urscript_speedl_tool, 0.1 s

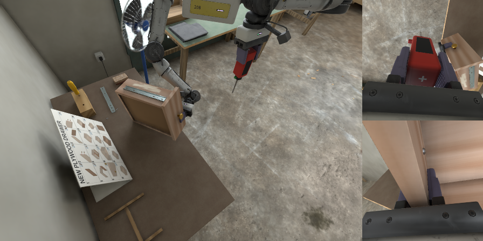R 25 772 497, -48 1 -88, -86 21 47, 18. L 250 365 501, 13 98 -15, -89 4 -46, 42. Base. Camera 1700, 4 85 53, 100 -5 0

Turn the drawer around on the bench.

speedl(in_tool([0.114, 0.022, -0.002, 0.01, 0.00, 0.36]), a=5) # right
rq_move(255) # right
speedl(in_tool([0.000, 0.000, 0.000, 0.00, 0.00, 0.00]), a=5) # left
rq_move(168) # left
set_base([0.000, 0.000, 0.00])
